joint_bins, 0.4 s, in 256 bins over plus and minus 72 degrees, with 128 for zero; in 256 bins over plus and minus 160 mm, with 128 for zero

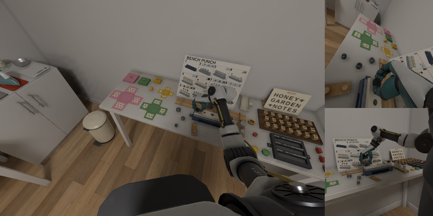R joints 24 23 81 45 -77 -39, 539 -327 883, 0 0 -100, 80 59 0, 19, tips 15 29 124, 24 64 125, 6 63 125, -10 40 63, -21 40 57. Torso joints 419. Base. Camera 70 -18 1517, 63 -10 -77, -17 -99 0

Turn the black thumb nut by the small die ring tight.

121 108 136 59 135 210 9 129 133 126 128 125 127 128 126 127 128 128 126 128 128 126 128 128 128 128
